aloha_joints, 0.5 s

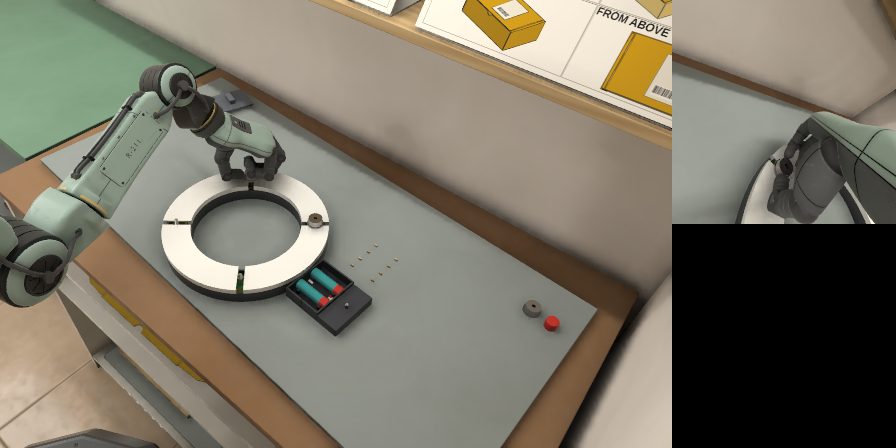R joints -17 17 94 -27 -85 44, 659 90 808, 0 0 -100, 85 -53 0, 16, tips 22 32 129, 23 81 131, 8 53 86, -13 49 78. Torso joints 615. Base. Camera 168 -549 1510, 53 45 -72, 68 -73 5
[-0.290, 0.293, 1.643, -0.471, -1.488, 0.777, 0.14, 0.022, 0.032, 0.129, 0.023, 0.081, 0.131, 0.008, 0.053, 0.086, -0.013, 0.049, 0.078, 0.615, 0.000, 0.000, 0.000]

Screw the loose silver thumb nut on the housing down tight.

[-0.122, 0.246, 1.712, -0.002, -1.317, 0.008, 0.14, 0.023, 0.031, 0.129, 0.024, 0.080, 0.131, 0.008, 0.052, 0.088, -0.013, 0.049, 0.079, 0.615, 0.000, 0.000, 0.000]
